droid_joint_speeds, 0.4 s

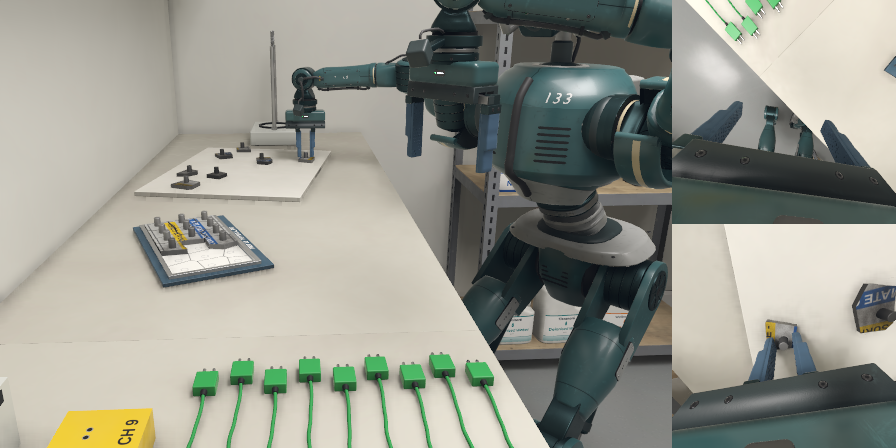R joints 74 122 -84 71 -80 86 -106, 83 -748 36, 0 0 -100, 82 -57 0, 24. L joints 126 27 -105 81 -59 98 -128, 481 129 226, 0 0 -100, 0 -100 0, 110. Torso joints 244. Base. Camera 1087 655 391, -59 -74 -31, -78 62 0

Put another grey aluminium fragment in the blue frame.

[-0.01, 0.01, 0.00, 0.03, -0.02, -0.02, 0.02, 1.00, 0.00, 0.00, 0.00, 0.00, 0.00, 0.00, 0.00, 0.00, 0.000, 0.000, 0.000, 0.000]
